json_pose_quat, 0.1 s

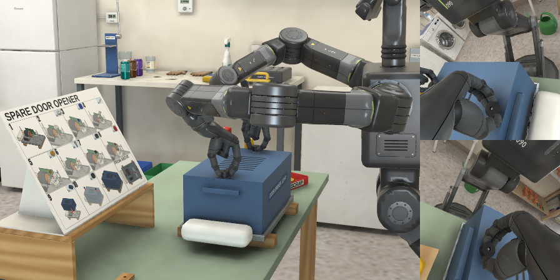R 391 -81 198, 0 -1 -100, -95 31 0, 18, tips 11 31 123, 24 63 124, 6 64 125, -10 43 56, -22 42 51. L 420 219 199, 1 0 -100, 77 64 0, 18, tips 17 -31 123, 24 -64 125, 5 -63 124, -10 -43 56, -22 -41 51. Base. Camera 75 1726 630, 24 -95 -22, -97 -25 0
{"right": {"position": [0.391, -0.081, 0.198], "rotation": [0.002, 0.588, -0.809, 0.004], "gripper": 0.018, "thumb": [0.011, 0.031, 0.123], "index": [0.024, 0.063, 0.124], "middle": [0.006, 0.064, 0.125], "ring": [-0.010, 0.043, 0.056], "little": [-0.022, 0.042, 0.051]}, "left": {"position": [0.420, 0.219, 0.199], "rotation": [0.004, 0.424, 0.906, -0.001], "gripper": 0.018, "thumb": [0.017, -0.031, 0.123], "index": [0.024, -0.064, 0.125], "middle": [0.005, -0.063, 0.124], "ring": [-0.010, -0.043, 0.056], "little": [-0.022, -0.041, 0.051]}, "base": [0.000, 0.000, 0.000]}

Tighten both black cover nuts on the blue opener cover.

{"right": {"position": [0.391, -0.081, 0.199], "rotation": [0.000, 0.393, -0.920, 0.000], "gripper": 0.002, "thumb": [0.021, 0.055, 0.114], "index": [0.022, 0.052, 0.121], "middle": [0.006, 0.052, 0.120], "ring": [-0.010, 0.044, 0.055]}, "left": {"position": [0.420, 0.218, 0.199], "rotation": [0.000, 0.626, 0.780, -0.001], "gripper": 0.003, "thumb": [0.014, -0.054, 0.114], "index": [0.022, -0.051, 0.121], "middle": [0.005, -0.054, 0.120], "little": [-0.021, -0.041, 0.051]}}
